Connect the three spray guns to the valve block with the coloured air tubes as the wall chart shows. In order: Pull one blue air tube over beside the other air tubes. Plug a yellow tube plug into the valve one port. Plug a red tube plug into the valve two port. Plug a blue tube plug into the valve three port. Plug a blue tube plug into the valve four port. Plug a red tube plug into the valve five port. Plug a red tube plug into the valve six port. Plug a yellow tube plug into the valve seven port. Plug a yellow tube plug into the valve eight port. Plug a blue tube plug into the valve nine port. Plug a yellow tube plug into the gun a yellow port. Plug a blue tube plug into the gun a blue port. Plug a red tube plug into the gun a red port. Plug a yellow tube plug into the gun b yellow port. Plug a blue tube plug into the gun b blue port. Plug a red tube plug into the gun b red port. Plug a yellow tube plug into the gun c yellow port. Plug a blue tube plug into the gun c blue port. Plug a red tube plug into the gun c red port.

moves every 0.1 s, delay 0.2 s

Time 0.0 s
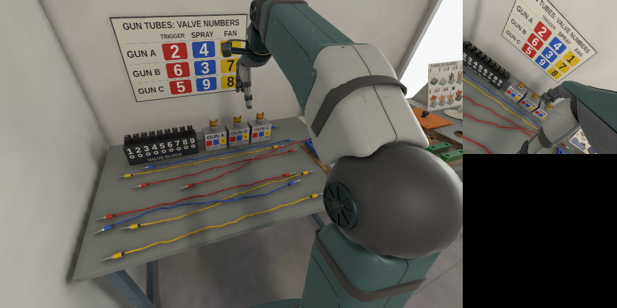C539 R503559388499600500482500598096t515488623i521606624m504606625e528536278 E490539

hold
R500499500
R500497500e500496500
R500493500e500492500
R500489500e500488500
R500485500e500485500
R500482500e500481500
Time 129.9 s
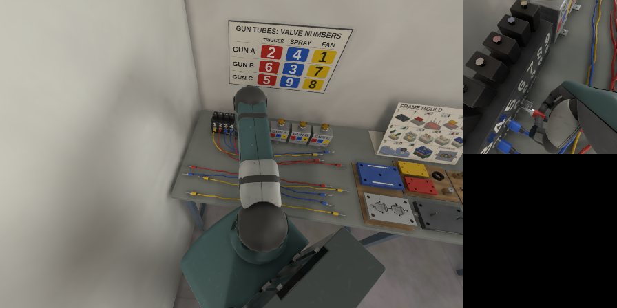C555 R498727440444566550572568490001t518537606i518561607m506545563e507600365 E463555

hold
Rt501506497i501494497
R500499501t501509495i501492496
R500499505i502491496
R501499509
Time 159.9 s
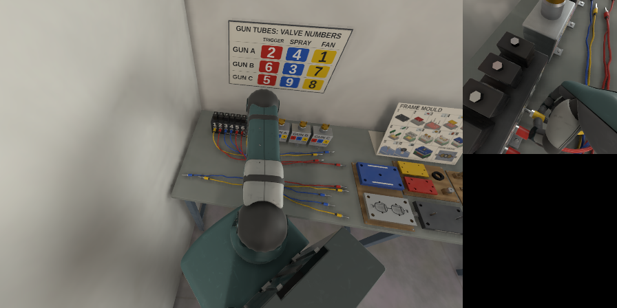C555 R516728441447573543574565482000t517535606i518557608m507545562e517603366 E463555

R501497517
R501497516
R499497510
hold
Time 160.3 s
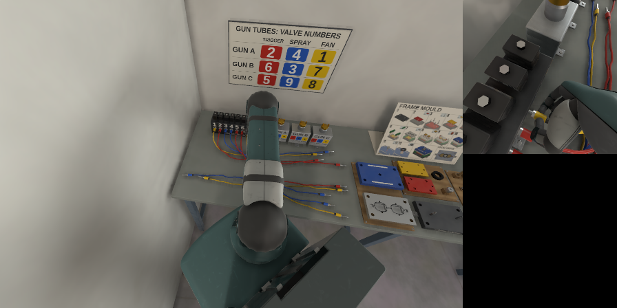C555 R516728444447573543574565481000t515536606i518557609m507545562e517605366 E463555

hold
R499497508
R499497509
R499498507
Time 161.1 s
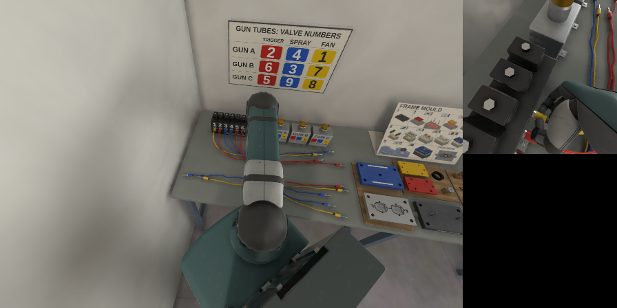C555 R516728444447573543574565482000t516536606i518557609m507545562e517605366 E463555

hold
hold
R500500502
R500499504
R499498506
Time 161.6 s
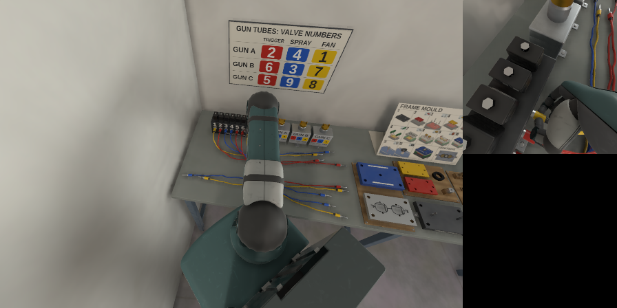C555 R517728444447573543574565482000t516536606i518557609m507545562e517605366 E463555

R499498508
R500498510
R500497510
R500497509
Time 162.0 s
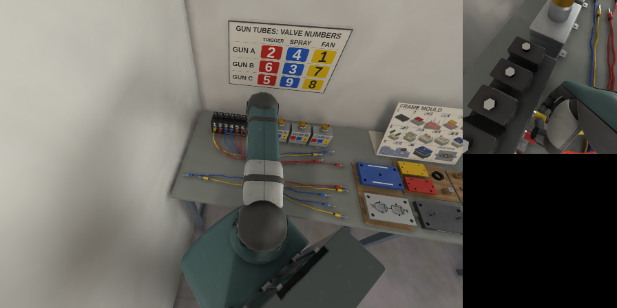C555 R517728445447573543574565482000t515536606i518557609m507545562e517606366 E463555

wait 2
R501499505t503515491i503484490
R501501501t500499500i500499500
R501501500t500498500i500502500
R501499500t500496500i499504500
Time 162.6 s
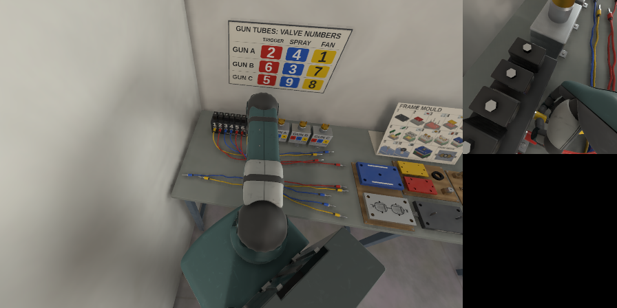C555 R517728445447573543574565482000t514536606i519557609m507545562e517606366 E463555

R505493495t501492501i499509499m500499503
R508485488501499499500t502491501i499509499m500499507
R506477477504494498500t502496500i499505499m500498507
R499473467507488496500t502500499i500500499m500500506
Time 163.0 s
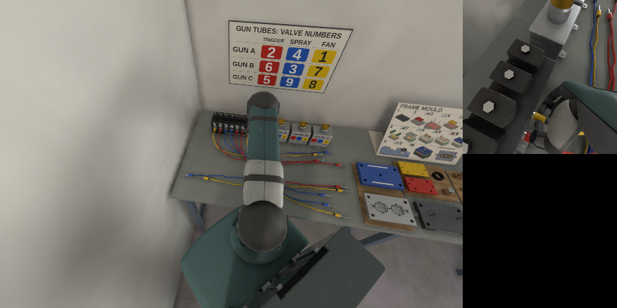C555 R518726442447573543574565482010t515529607i518564608m507544564e518601364 E463555

R487480461509483494500m500500505
R476491459510479493500i500499500
R468500459510477492500m499500503
R465502459510476491500
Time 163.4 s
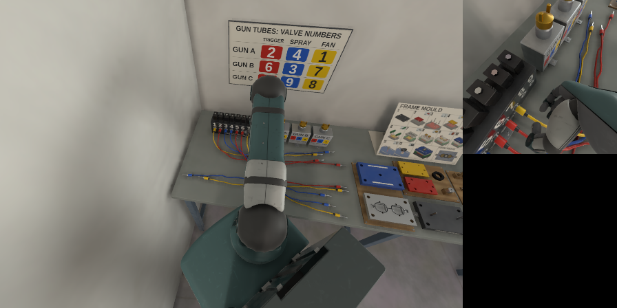C555 R516717429444572541580560503012t517527606i517566607m507543572e517585361 E463555

R465502459510476491500
R465502460510476491500
R464502460510477491500
R463503460511476491500
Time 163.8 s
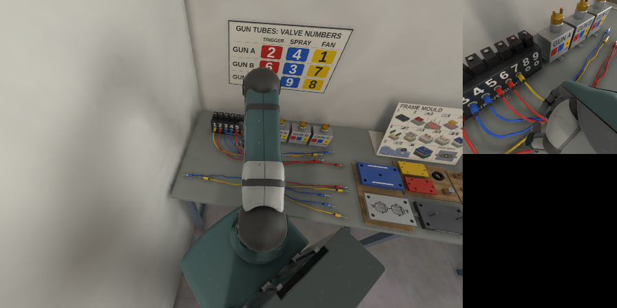C555 R502718411441574532579546539012t517527606i517566608m506543574e510582360 E463555

R463503460512476490500
R464502460512476490500
R465503461512476491500
R465506461511477491500
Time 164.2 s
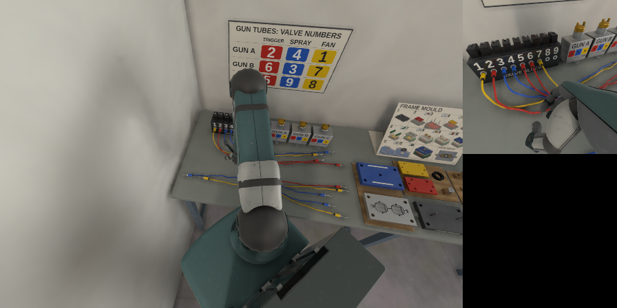C555 R488719394442578524565527571012t517527606i517566608m506543574e500585360 E463555

R466512464511478492500
R469517467510481493500
R476517474507486495500
R484513482505490497500
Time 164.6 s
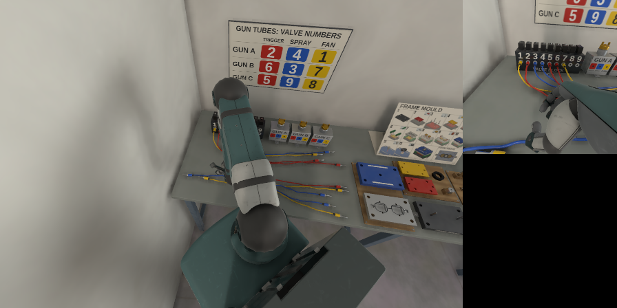C555 R475723379447582519541506591012t517527606i517566608m506543574e488595361 E463555

R491507491
R496503497
hold
hold
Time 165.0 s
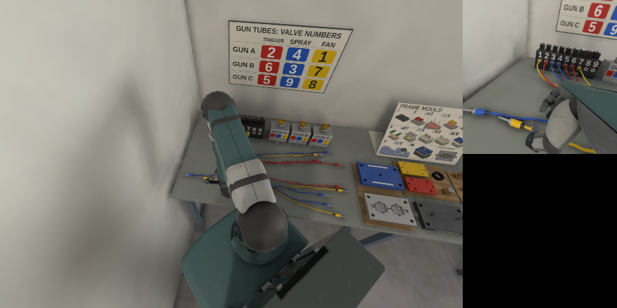C555 R470727372448583517529499596012t517527606i517566608m506543574e483602361 E463555

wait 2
R495503501500498499500
R490506502499496498500
R488507502499496498500
R488506501499496499500
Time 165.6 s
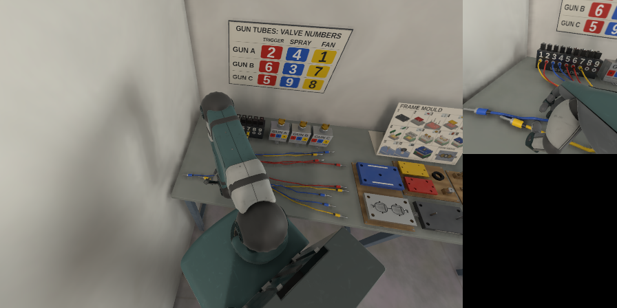C555 R468728373448584516528499596012t517527606i517566608m506543574e481602360 E463555

R488506501499496499500
R487507502499496498500
R487507502500496498500
R488508501500496499500
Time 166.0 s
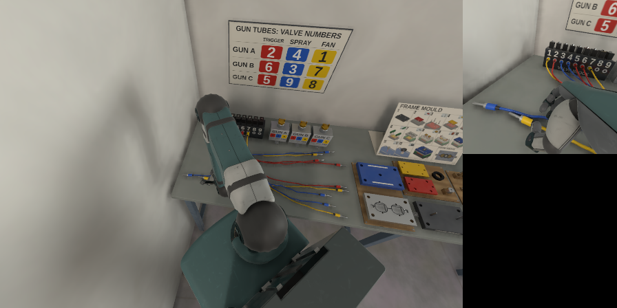C555 R463731373449585512522500598012t517527606i517566608m506543574e478603359 E463555

R492510500500497499500
R496512499
R498510494500499500500
R498507491500499500500
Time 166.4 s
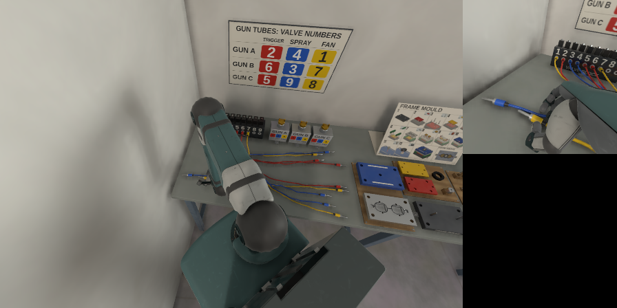C555 R459735373450586509517500599012t517527606i517566608m506543574e475606358 E463555

R499507490500499500500
R499507492500499500500
R499505495
hold
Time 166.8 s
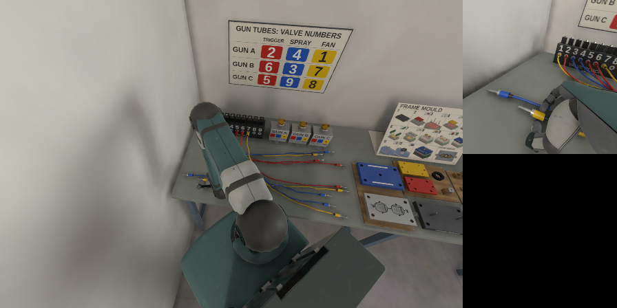C555 R459738370450586508515500599012t517527606i517566608m506543574e474610358 E463555

hold
Rt501505501i501495500
R500501500
Rt500504500i500495500
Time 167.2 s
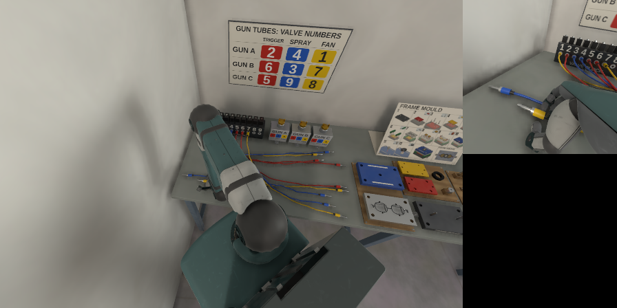C555 R458739369450586508515500599012t517528606i517567608m506543574e473611358 E463555

Ri500494500
hold
Rt500501500i500499499
Rt500502500
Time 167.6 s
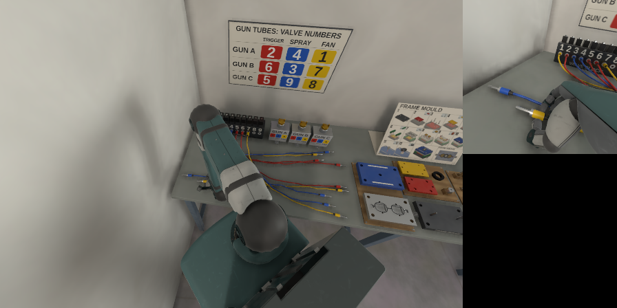C555 R459739370450586508515499599005t518532606i518563609m506543574e474611358 E463555

Rt500503500
Rt500503500
hold
Rt500501500
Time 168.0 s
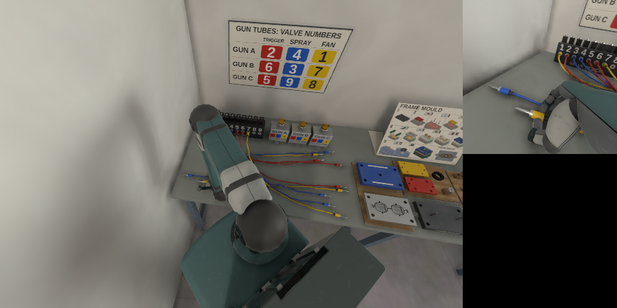C555 R459739369450586508515499599003t517535606i518563608m506543574e474611358 E463555

Rt500500499i500497499m500500499
Rt501503497i501494497m501500497
Rt501506496i502491496
Rm500500497
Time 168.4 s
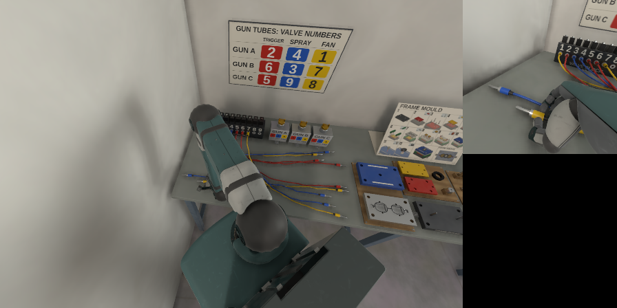C555 R459739369450586508515499599002t518535606i518562608m506543574e474611358 E463555

Rm500500497
Rt500506497m500500497
Rm500500497
Ri500493497m500500497
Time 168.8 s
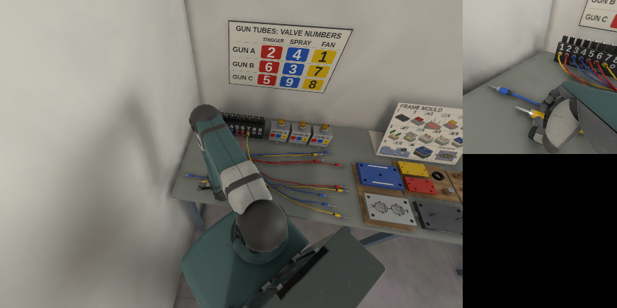C555 R459739369450586508515500599000t518536605i519560607m506543569e474611358 E463555

Rt500507497m500500497
hold
Rm500501497
hold
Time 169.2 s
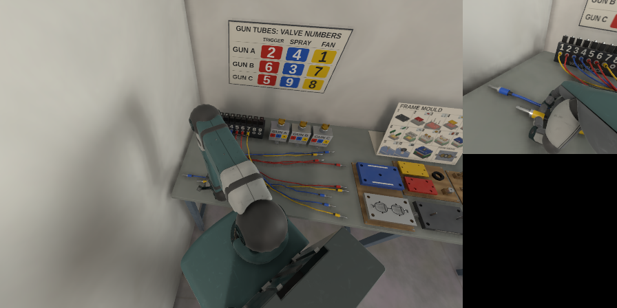C555 R459739369450586508515500599000t518536606i518560607m506543566e474611358 E463555

R499500499t501509495i502491496
R500492500499500500500t501512493i502488494m500501499
R500482500498501500500t502512493
R500469501497503502500i503487493
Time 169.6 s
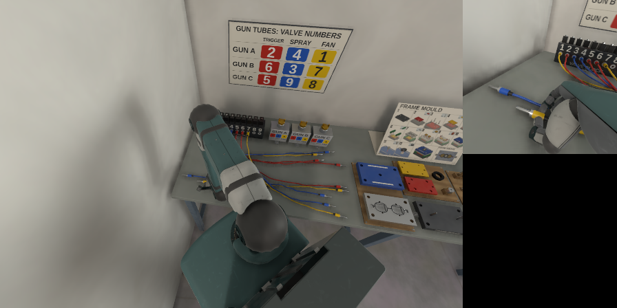C555 R459738369450586508515500599001t518536606i518560607m506544563e474609358 E463555

R502461502495507504500t501513493
R510464508492512506500
R520473515490517507500t501511494i498489494
R528485522490521507500t502510494i497491495
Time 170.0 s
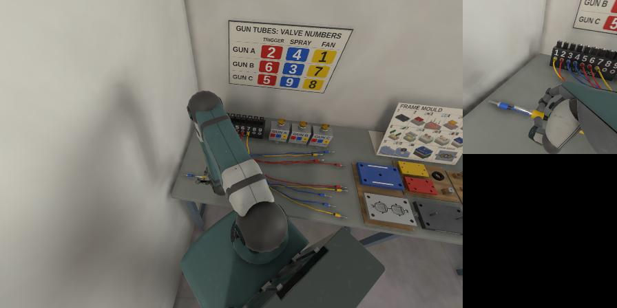C555 R460724371446584507524508597001t517536606i523559607m506545563e476593357 E463555

R532495525491521507500t502506497i497495498m500500499
R534499527492521506500t501505497
R536500527492522506500
R537500527492522507500
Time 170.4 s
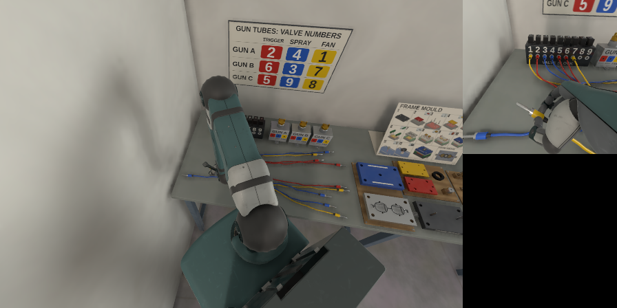C555 R472720380441579513550524583001t518536606i518559608m506545562e488586358 E463555

R537500527493522507500t500507496i501493496m500500501
R537500528493522507500t501508496i502492496
R538500528493522507500t501509495i502491495
R539499529493522507500t501510494i502490494
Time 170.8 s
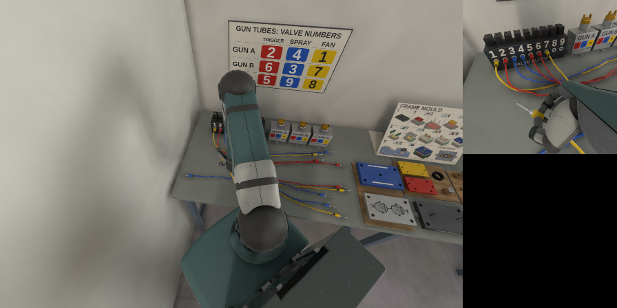C555 R486720392438575524570539560001t518536606i518559608m506545563e500583359 E463555

R540499529493522507500t501512494i502489494
R540500529493522507500t501513493i502488493
R540500530493522507500
R540499530494522507500i502487493
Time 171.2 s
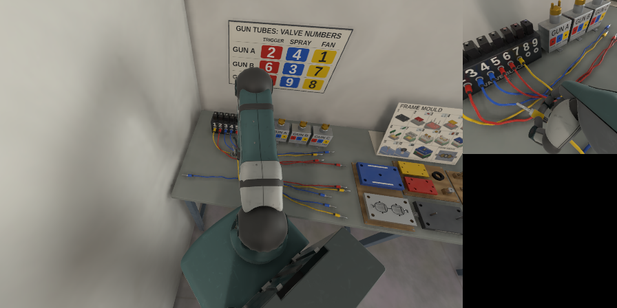C555 R502720405440571536580552531001t518537606i519559607m506545563e510582360 E463555

R541499531494522507500
R541502532494522507500
R537505533494520507500
R524513531495515505500
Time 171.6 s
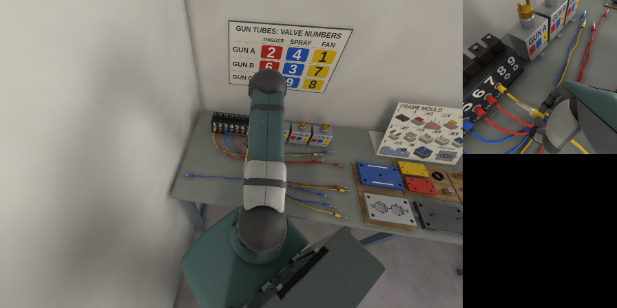C555 R518720418446569548579562500001t518537606i518559608m506545563e519584360 E463555

R509520529496510504500
R500521521498505502500
R497516514499502501500
R498508506t500512494i502488493
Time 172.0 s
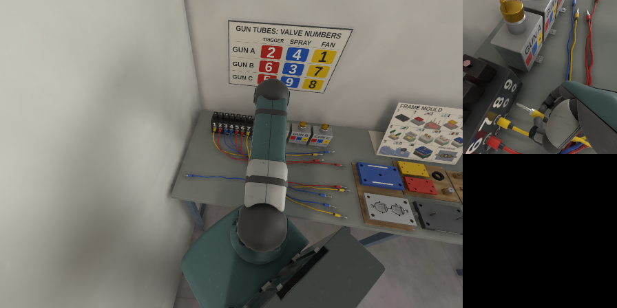C555 R523727430450569552574566484001t518537606i518559608m506545563e521595363 E463555

Rt499507496i501492495m500500499
Rt499505497i501494496
hold
Ri501494497
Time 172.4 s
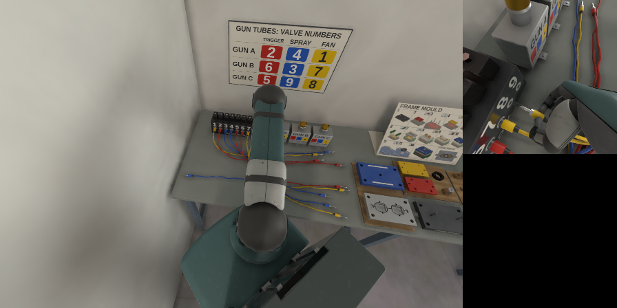C555 R523729432450569552573566483001t517536606i518559607m506545562e521597364 E463555

R501499501497497499500m500500501
R501497503495495499500
R502497505494494499500
R502497507494495499500
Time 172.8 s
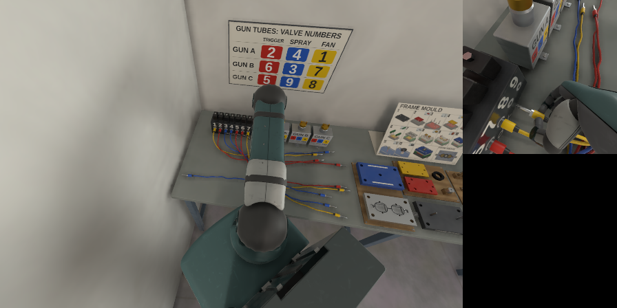C555 R523728432449571548574565484001t517536606i518559607m506545563e521598364 E463555

R502499508
R502500509499499500500
R501500506
hold
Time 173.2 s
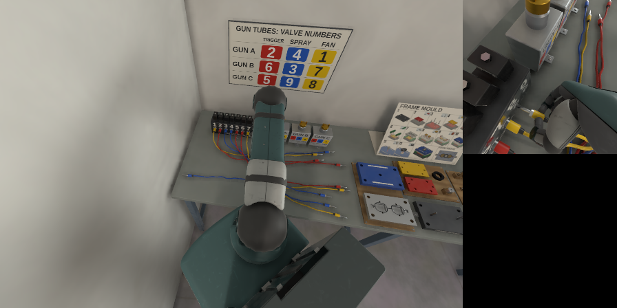C555 R524728435447574542576563484001t517536606i518559607m506545563e521600364 E463555

hold
hold
Rt500509496i502490495
Rt501513494i503487493
R500500502t501513493
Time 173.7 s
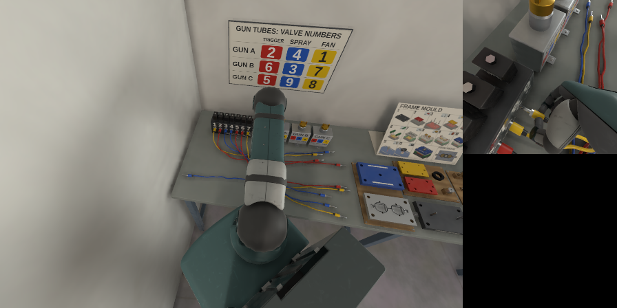C555 R524728436447574542576563484001t517536606i518559607m506545563e521600364 E463555

R501499505
R501498507t501515491i497485489
R500498508t502518489i496482487
R499497510t504519488i498479485
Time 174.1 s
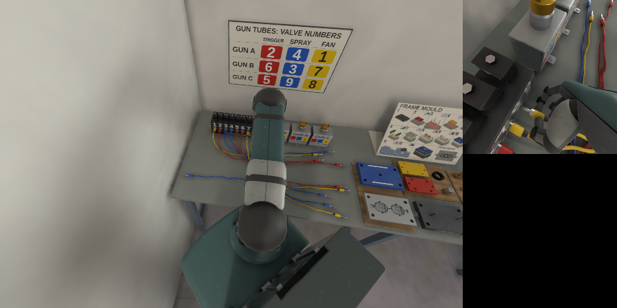C555 R524728437447574541575563483000t516537605i525560609m506545563e521601364 E463555

R499497512t507521486i502477482
R500497514t508523484i504475480
R500496515t509525483i506474479
R500497513
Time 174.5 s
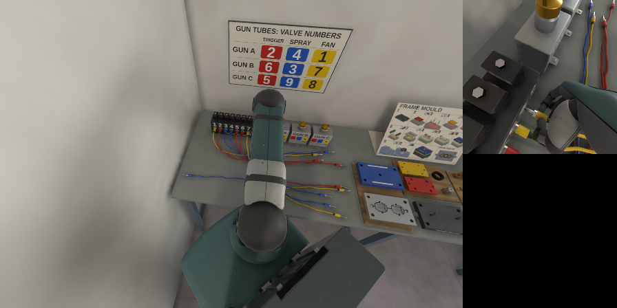C555 R524727440447574542575564483000t513538605i518560608m506545563e521603365 E463555

R501497514t508525482i506474480
R501497514
hold
hold
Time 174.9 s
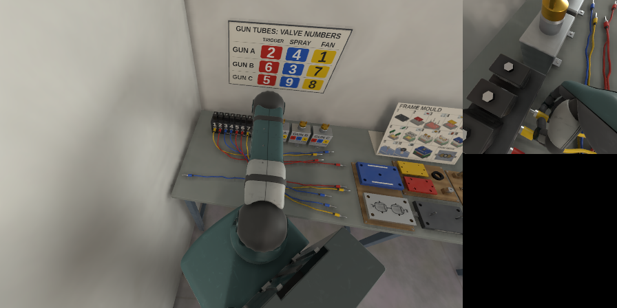C555 R524727442447574541575564483000t512539604i518560608m506545563e521604366 E463555

R500496512
R501495512
R501495513
hold
R501497513
R501499513
hold
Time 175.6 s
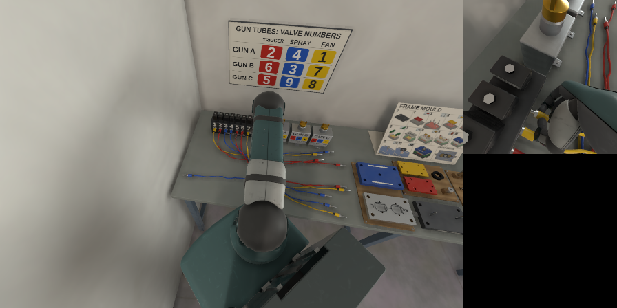C555 R524727442447574541575564482000t511539604i518560608m506545563e521604366 E463555

hold
hold
R499497507
hold
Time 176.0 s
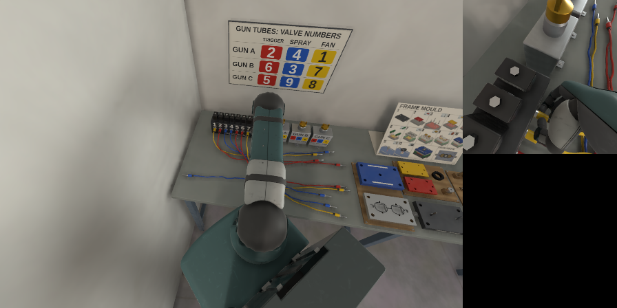C555 R525728444447574542575564483000t512539605i518560608m506545563e521605366 E463555

hold
R500499503t508519487i505479486
R501501500t503507496i502492496
R501501500t499499500i500501500
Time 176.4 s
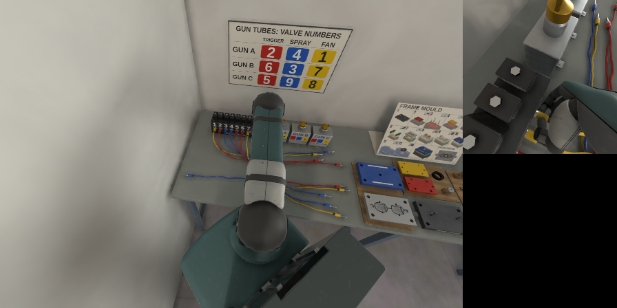C555 R524727443447574542575564483000t512539605i518560608m506545563e521605365 E463555

R501501500t499497500i500503500
R499501495i499503500
R498502490501500500500
R497501487i499500500
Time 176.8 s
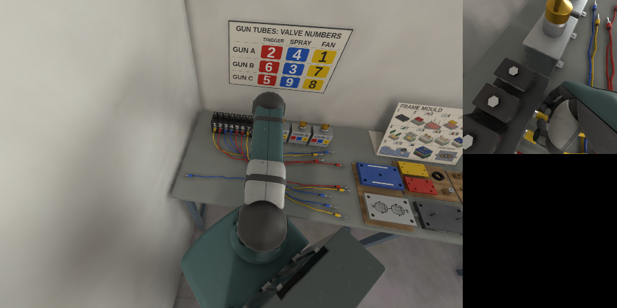C555 R525728443447574542576563484003t511536605i518562608m506545563e521604365 E463555

R497501487501500500500i500499500
R498500492t501499500m500499502
Rt503498501m500499506
Rt505497501
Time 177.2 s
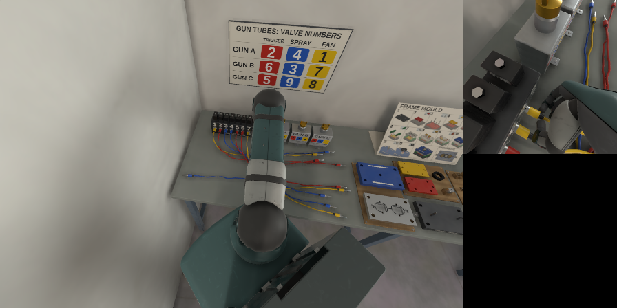C555 R524728438447573543576564485003t511535605i518563608m506545563e521601364 E463555

Rt505503501i501494499m500499509
hold
Ri501495500
Ri500501500
